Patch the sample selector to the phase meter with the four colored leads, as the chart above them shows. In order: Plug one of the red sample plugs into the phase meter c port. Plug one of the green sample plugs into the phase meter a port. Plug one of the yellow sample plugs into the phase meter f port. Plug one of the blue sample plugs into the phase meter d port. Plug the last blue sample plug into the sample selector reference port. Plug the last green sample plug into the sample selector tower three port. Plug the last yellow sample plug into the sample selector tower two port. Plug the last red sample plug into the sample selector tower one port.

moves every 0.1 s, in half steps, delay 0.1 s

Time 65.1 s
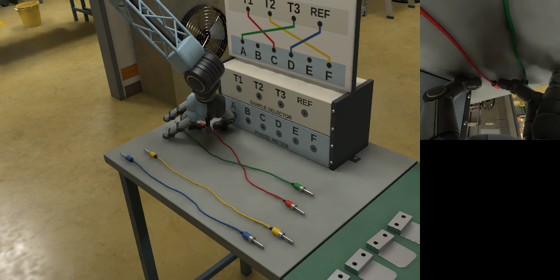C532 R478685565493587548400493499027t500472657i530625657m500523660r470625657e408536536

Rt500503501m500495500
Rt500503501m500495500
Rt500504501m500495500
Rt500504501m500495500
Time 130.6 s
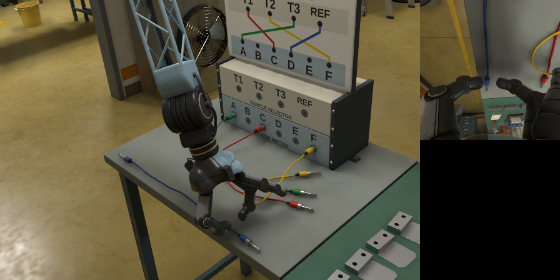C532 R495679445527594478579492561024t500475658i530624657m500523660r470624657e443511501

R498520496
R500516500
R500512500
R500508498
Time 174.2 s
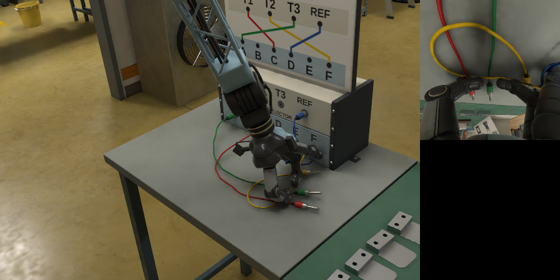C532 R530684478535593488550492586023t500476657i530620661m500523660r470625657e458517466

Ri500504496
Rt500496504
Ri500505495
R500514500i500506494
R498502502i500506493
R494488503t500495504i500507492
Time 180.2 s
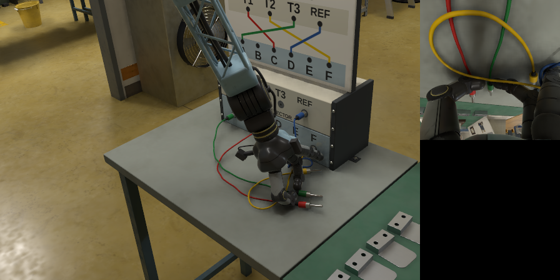C532 R532685476535593491544492590012t500479657i530620661m500515660r470625656e459518463

Rt500504501m500495500
Rt500504501m500495500
Rt500502499i500504496m500495497r500499501
Rt500506497i500501499m500488493r500493506
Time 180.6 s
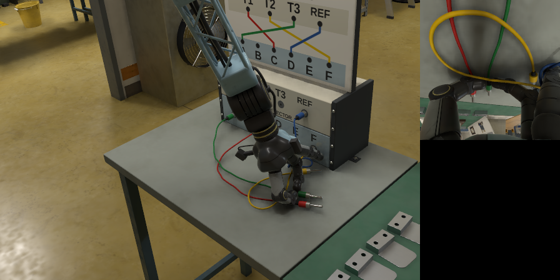C532 R532685476535593491544492590007t500482658i530620661m500512662r470625657e459517463

Rt500511494i500497502m500482488
R500502500i500494505m500481488r500493506
R498492502i500493505r500492506
R494476503i500494504r500492506
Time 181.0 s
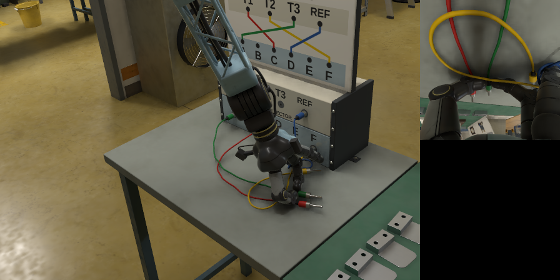C532 R532685476535593491543492590006t500482658i530615665m500511661r470618663e458516463

R489452505t500512493i500495504m500482489r500492506
R487430509t500509495i500493504m500487493r500492505
R481410512i500493504r500492505e491404511
R476394516t500510495i500495503m500486492r500492505e487392509
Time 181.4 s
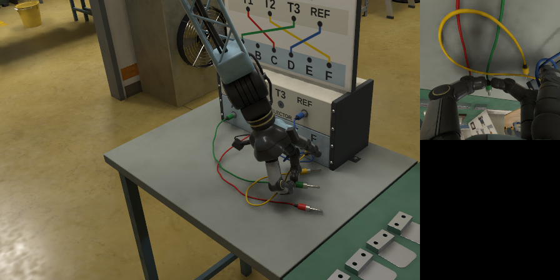C532 R530673478536593492543491590006t500481659i530607670m500511661r470608670e457502468

R476384520t500511494i500495503m500484491r500492504e484388502
R473384528t500512493i500495503m500482489e481390492
R470386539498496502500t500513492i500496502m500481488e477394486
R469398549498486502500r500496502
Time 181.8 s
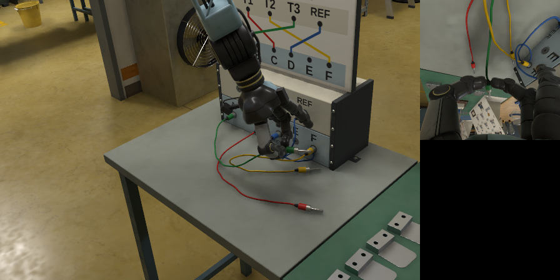C532 R525649483536593492543491590006t500481659i530601674m500511661r470599674e452477470

R472424558498468504500r500496502
R476454560497454506500i500498500
R481476554497448506500
R485488549497448506500i500497501
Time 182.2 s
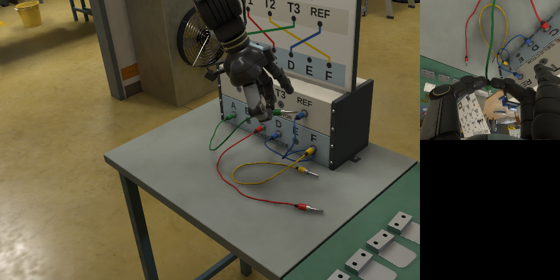C532 R519634495535594499519494598006t500481659i530598675m500511661r470595676e449467466

R485498547498448504500i500497501
R486504545498448504500
R488510541496448504500
R492514537496448504500
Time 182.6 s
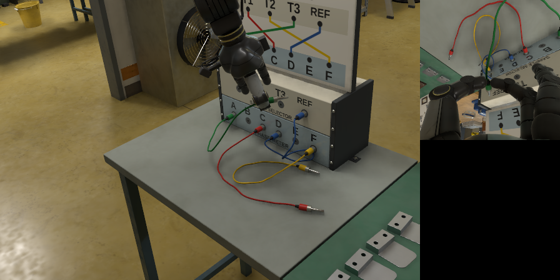C532 R516634505530595509480497598006t500481660i530595676m500511661r470595676e453470457

R495522536498448504500
R499530534498448502500
R503542528498454500500
R508550523498462500500
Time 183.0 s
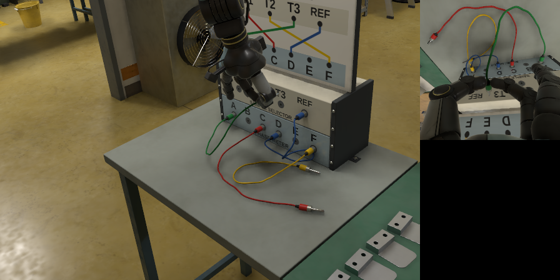C532 R515640513523596517444499583006t500481660i530595676m500511661r470595676e458483445

R508552517498476500500e516574477
R507546511500488500500e511558491
R505530507
R502512502m500482489
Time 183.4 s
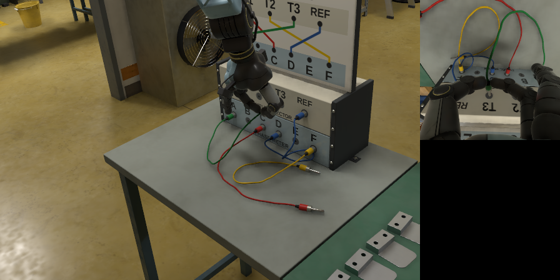C532 R516650517520596519432500573006t500481660i530595676m500511661r470595676e461496442

Rt500510494i500499501m500487493r500499500
R500500500t500507495m500491495
hold
hold
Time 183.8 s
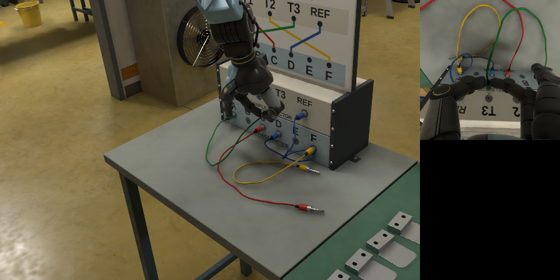C532 R517651517520596519432500573006t500481659i530594677m500511661r470594677e461496442

R500498500502502496500t500507496
R500496500505504494500
R500496502505504492500
R500496502505504492500i500501499
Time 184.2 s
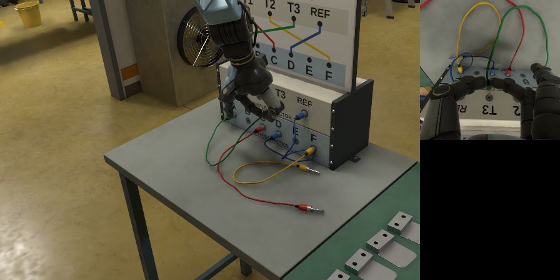C532 R517651517523595521433500574006t500481659i530594677m500511661r470594676e460492446

R500496502m500489494r500501500
Rm500490495
hold
hold
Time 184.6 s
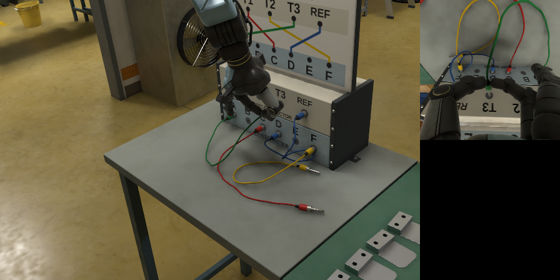C532 R517650517526594522434500575006t500481659i530595676m500511661r470595676e459490449

hold
hold
hold
R504500502
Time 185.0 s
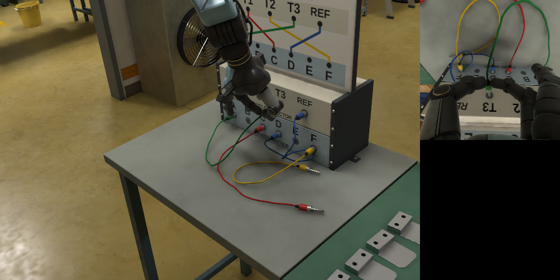C532 R517650517526594522434500575006t500481659i530595676m500511661r470595676e459490449

R507502509500498502500t500506496m500491495
R511506511m500492495
R513510511500500502500m500492496
R511504515t500506497
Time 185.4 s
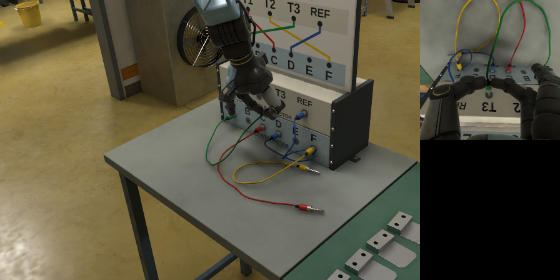C532 R519651519525594522434500575006t500481659i530595676m500511661r470595676e460495447

R506498521
R508498519
R511498513i500501500r500501499
R513496511t500505497m500492496
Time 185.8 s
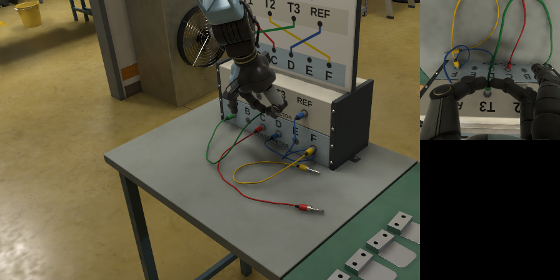C532 R520652522524595522434500575003t500483658i530595676m500509660r470595676e460497448

Rt500506497m500491495
Ri500499500m500490495r500499500
Rt500507497m500489494
Rt500507496r500500501
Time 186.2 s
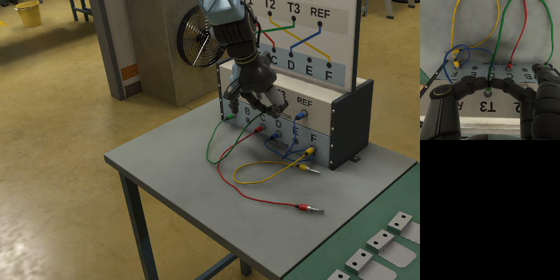C532 R520652522524594522434500575003t500483658i530595676m500509660r470594676e460497448

R509496509t500504497i500508496m500494495r500508496
R507496509t500498499i500520489m500504498r500517491
Rt500494501i500524486m500510500r500522486
Rt500493501i500520487m500511500r500519487
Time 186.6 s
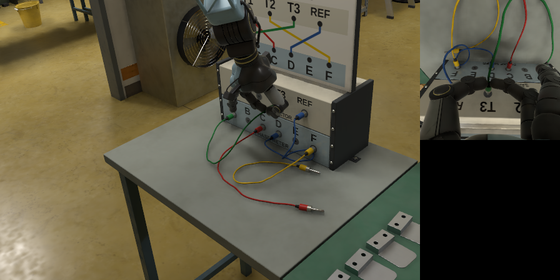C532 R521652523525594522434500575008t500481657i530611667m500513659r470609669e460497448

R504500504500498500500t500494501i500513490m500510501r500514489
R498504496500496500500t500497500i500507494m500505500r500509493
R499504494500494500500t500499500m500501501
R500506496500490500500m500499500r500503498
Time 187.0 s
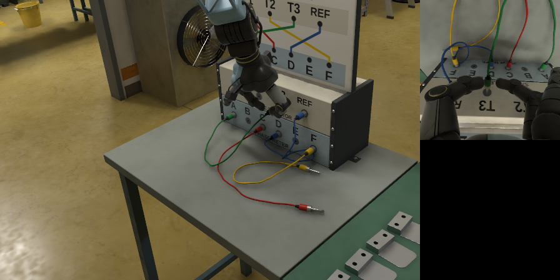C532 R521652523524594523432500573022t500477658i530624658m500522660r470624657e461498446

R500506498500490500500t500501500
R500504498500492500500
hold
R498500500500498500500
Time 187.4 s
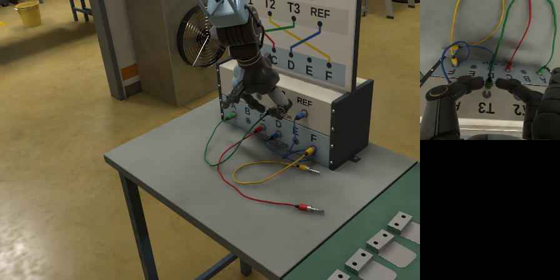C532 R521653522523594524428500569020t500477658i530624657m500521660r470625657e461501443

hold
R500500500
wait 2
Rt500501500m500498500
Rt500505500m500495500
hold
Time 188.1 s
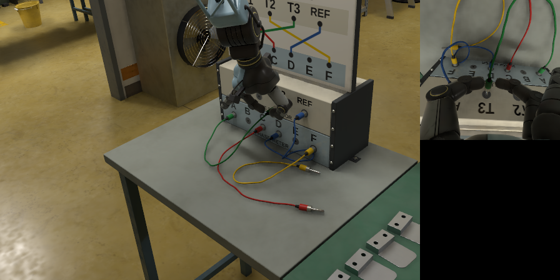C532 R521653522523594524427500569017t500478658i530624657m500519660r470625657e461501443

Rm500495500
Rt500504500m500495500
Rm500495500
Rt500499500m500495500
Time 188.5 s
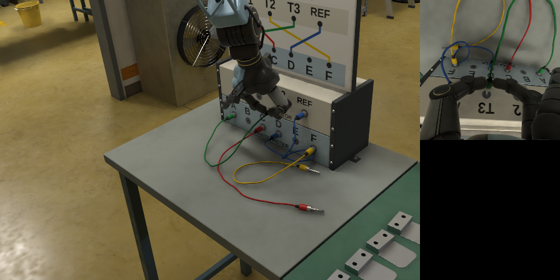C532 R521653522523594524427500569008t500482659i530624657m500514661r470625657e461501443

Rt500501498i500499501m500496497r500499501
Rt500504496i500495504m500493495r500495504
Rt500507495i500493506m500490493r500491507
Rt500507496i500493506m500491495r500492507
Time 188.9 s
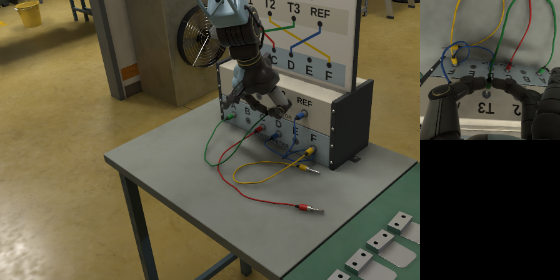C532 R521653522523594524427500569008t500482658i530620661m500513660r470620661e461501443

Rt500508496i500492506m500489494r500492506
Ri500492506r500492506
Ri500492506r500492506
Ri500492505r500492505
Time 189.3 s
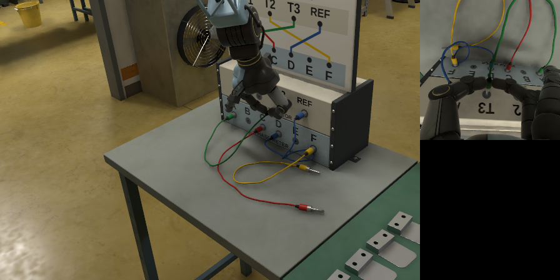C532 R521653522523594524427500569008t500482658i530612667m500513660r470611668e461501443

R500500502i500492505r500493504
R504498504i500495503r500497502
R509498509i500494503r500495502
R513498513
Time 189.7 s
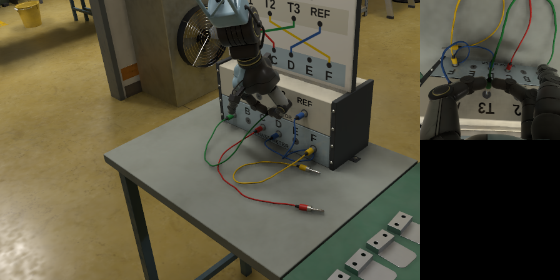C532 R522653523522594524427500569008t500482658i530604672m500513660r470605672e461502443

R515498515
R515498515i500496502r500495502
R515500515i500496502r500494503
R515500515
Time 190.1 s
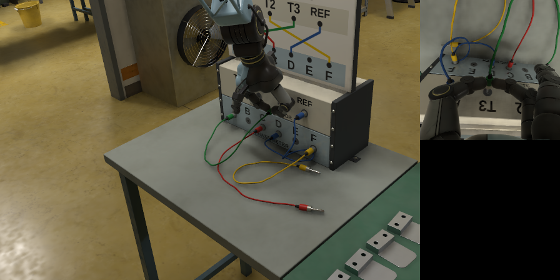C532 R524653524522595524428500569007t500482657i530599675m500513659r470598675e461504443

R516498520
Ri500498501
R509500513
hold
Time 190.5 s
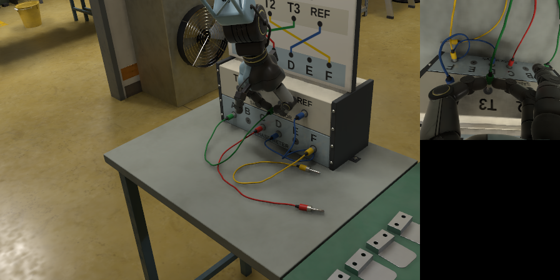C532 R525653525522594524427500568008t500482658i530596676m500513659r470595676e461505443

hold
R507500511t500504498m500494497
Rt500501500m500499500r500501500
Rt500499500m500501500r500501500
R505500509r500500499
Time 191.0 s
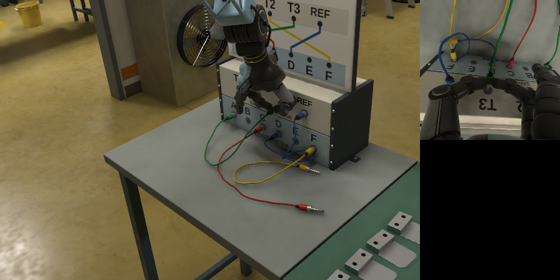C532 R525652525522594525426500567008t500482658i530596676m500513659r470595676e461505443

R501502506t500498500m500501500r500500499
R498502502t500498500m500502500
R494502499t500494500i500502499m500506500r500502500
R490502495t500494500i500515491m500507500r500514493
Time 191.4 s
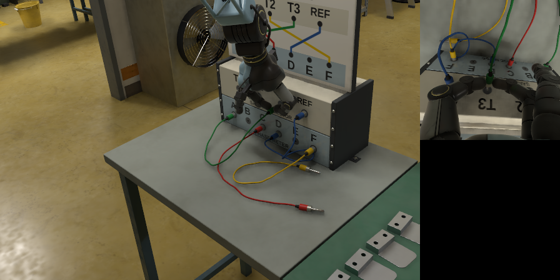C532 R525653525522594525426500567012t500480658i530596676m500515659r470594676e461504443

R485500491i500520488r500517491
R483500486t500499500i500520487m500502500r500521487
R483502486t500501500i500515489r500518487
R487502489498502500500t500502500i500510492r500513490
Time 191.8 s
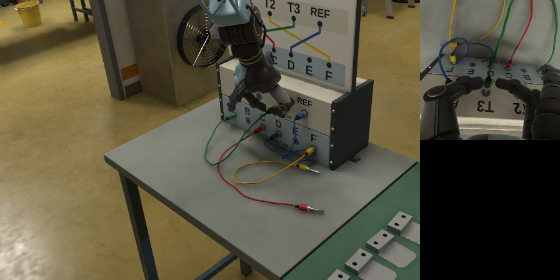C532 R521653523523594524427500568022t500475657i530616664m500521659r470614665e461501444

R491500491i500507494
R492500495
R494500495m500500501
Rr500501499
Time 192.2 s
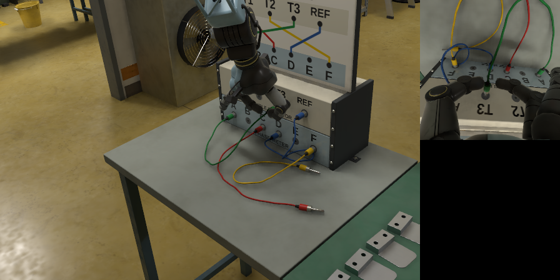C532 R519653522523594523428500569021t500477657i530624657m500521659r470624658e461498445

hold
hold
Rt500503501m500496500
R500500498t500505501m500495500
Rt500505500m500495500
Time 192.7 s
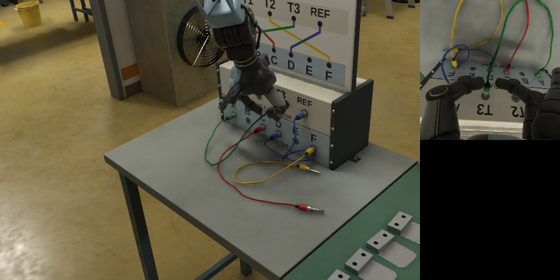C532 R519653521523594523428500569016t500479658i530624657m500518660r470624657e461498445

Rt500504500m500495500
Rt500504500m500495500
Rm500495500
Rt500504500m500495500
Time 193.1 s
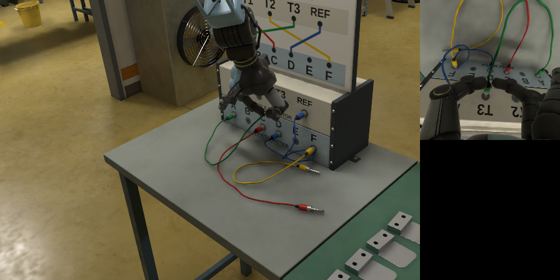C532 R519653521523594523428500569006t500483659i530624657m500513660r470624657e461498445

Rt500504499m500495499
Rt500500499m500498499
Rt500503498i500496503m500494497r500496503
Rt500505496i500493506m500492495r500493506
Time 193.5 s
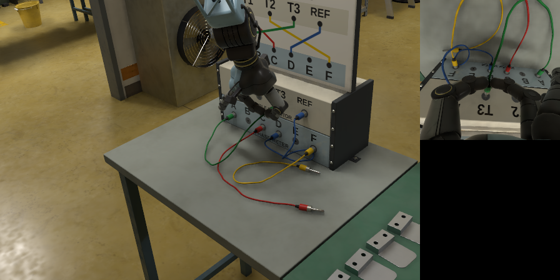C532 R519653521523594523428500569002t500484658i530623658m500510660r470624658e461498445

Rt500506497i500492506m500491495r500492506
Ri500492506r500492506
Ri500492506r500492506
Rt500506497i500492505r500492505
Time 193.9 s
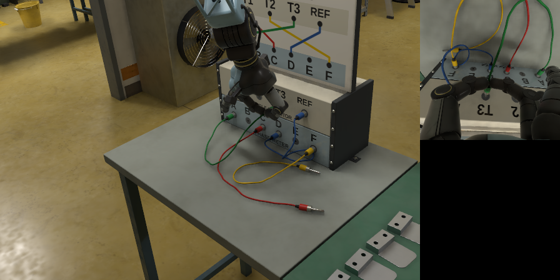C532 R519653521523594523428500569000t500485658i530614665m500509659r470614665e461498445

Ri500492505m500491495r500492505
Ri500492505r500492505
R502500502i500492504r500492505
R505498507i500493504m500490495r500492505
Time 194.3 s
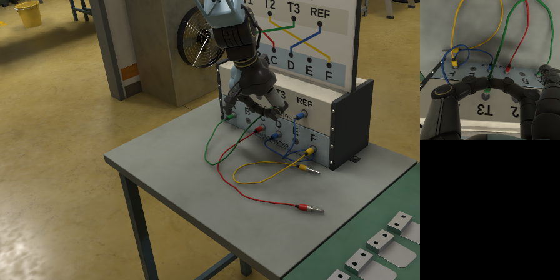C532 R519653521523595523428500569000t500486658i530605671m500509659r470605671e461498445

R511498511t500506497i500493504r500491504
R515498513t500507496m500489494r500493503
R517498516i500495503r500495502
R515500513i500496502
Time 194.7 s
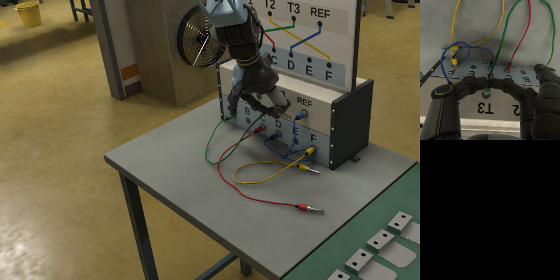C532 R521653523523595523428500569000t500486657i530598675m500509659r470596675e461500445

R516496518
R518498520
R522498522
R518500520
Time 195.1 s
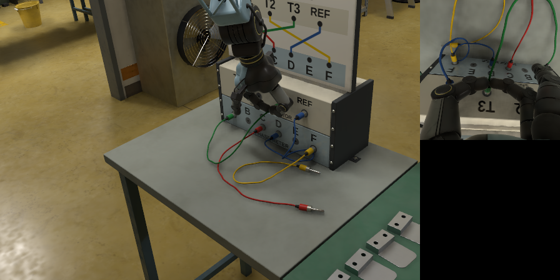C532 R524653525523595523428500569000t500486657i530595676m500509659r470595676e461503446

R516498518502500498500
hold
hold
R509496513
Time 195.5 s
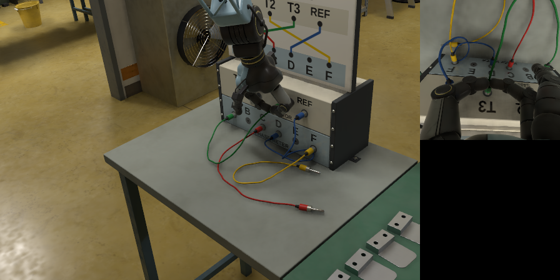C532 R524653524523594523429500570000t500486656i530595676m500509659r470595676e461503446

R503496508
R500498504
R494498499
hold
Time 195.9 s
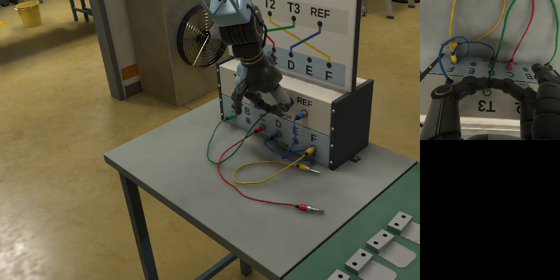C532 R523653525524594524428500570000t500486657i530595676m500508659r470595676e461501446

hold
hold
R496500500
Rt500503498i500507497m500495496r500507497
R494500497t500495499i500520489m500506499r500520489
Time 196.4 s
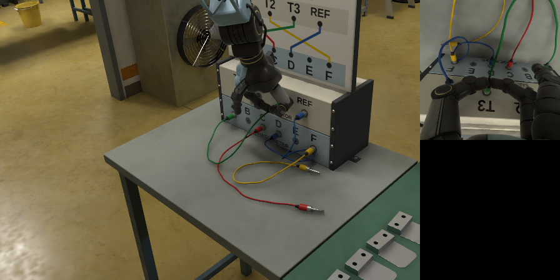C532 R523653524523594524428500569000t500486657i530595676m500508659r470595676e461501446

R492498497t500490501i500522486m500513501r500523486
R485484492500502500500t500490501i500522484m500515501r500520487
R477470490500506500500t500492501m500511502r500514489
R467470491500512500500t500496500m500504500e487434533
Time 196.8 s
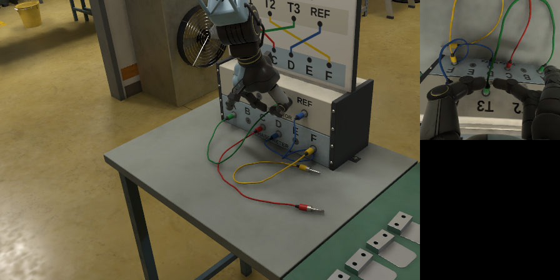C532 R521650523524594524429500570020t500477658i530619661m500520660r470619662e460495447

R460476496500518500500t500499500m500501500e480430558
R458478498500522500500e472428580
R462482500500520500500e470440583
R466490501500518500500e473458568
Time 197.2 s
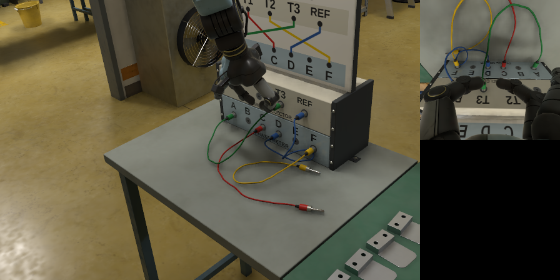C532 R513645522527594521439500579024t500475658i530624657m500522660r470625657e454480463

R468496501500516500500e484478537
R468500501500516500500e495490510
R468500501500516500500e501496492
R469498505502516500500e504498484
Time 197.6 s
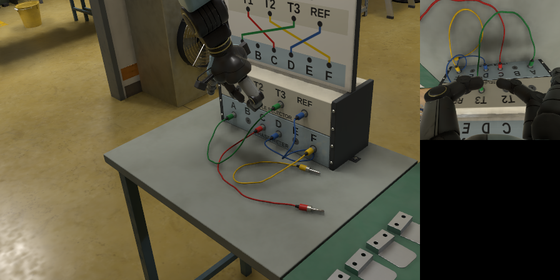C532 R506644522530594518449499586024t500475658i530624657m500522660r470625657e453477466

R461500508502520500500
R438504516502532498500
R417510526502544496500
R408514535502550496500
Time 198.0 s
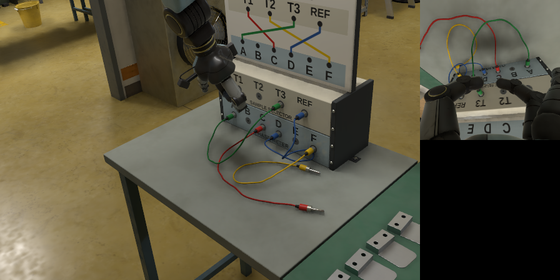C532 R495645525534593513467498595024t500475658i530624657m500523660r470625657e455480462

R410518542502550496500
R411524546500548496500
R415526546500548496500
R417526550500550496500
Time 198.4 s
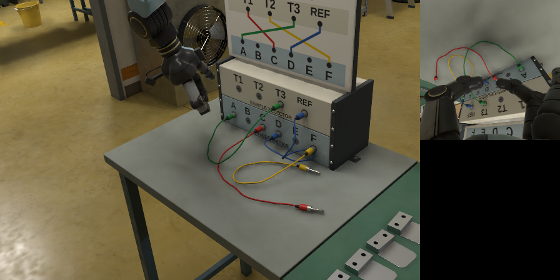C532 R476648533540592501504497600024t500475658i530624657m500523660r470625657e454489472

R416528554500550496500e483554575
R420528557500548496500e479558576
R424530557498548496500e472558580
R426530559498548498500e468564579
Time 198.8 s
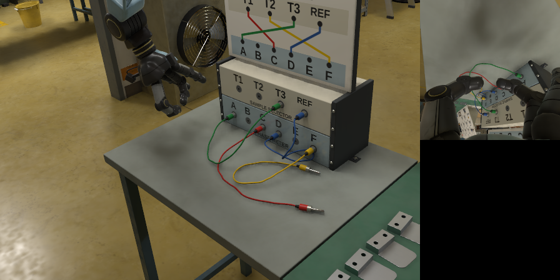C532 R459654545540591487541495591024t500475658i530624657m500523660r470625657e449501489

R428530561498550498500e465562575
R434530564498550496500e460564577
R436532564500548496500e457566570
R437532566502548498500e460568556
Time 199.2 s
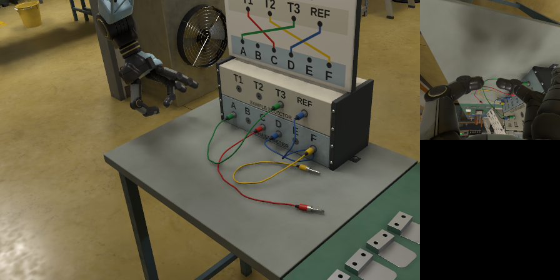C532 R444661558535589471571495570024t500475658i530624657m500523660r470625657e441515505

R443534567506548503500
R448538563510546503500
R454536560512544503500e471556527
R461538550512542503500e479556514
